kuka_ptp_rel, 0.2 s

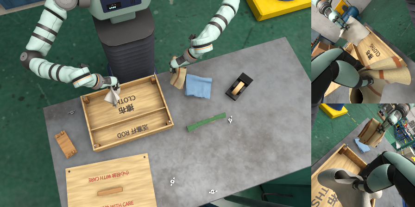R joints 52 56 -35 108 123 -92 -4, 430 -153 1088, 0 0 -100, 9 100 0, 0, tips 12 27 106, 17 41 105, 2 40 106. L joints 73 69 -67 108 131 -66 -21, 432 148 1087, 0 0 -100, -8 100 0, 0, tips 13 -29 105, 18 -41 105, 4 -42 106. Torso joints 338. Base. Camera 873 -100 2091, -29 10 -95, 30 95 1

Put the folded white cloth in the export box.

R: PTP_REL {A1 0.03, A2 0.00, A3 -0.02, A4 0.10, A5 -0.04, A6 0.02, A7 0.11}
L: PTP_REL {A1 -0.04, A2 0.10, A3 0.03, A4 0.09, A5 0.01, A6 0.03, A7 -0.04}
L: GRIP(0.0)
SET_base({forward 4.4, left -45.9, turn_left 0.02})
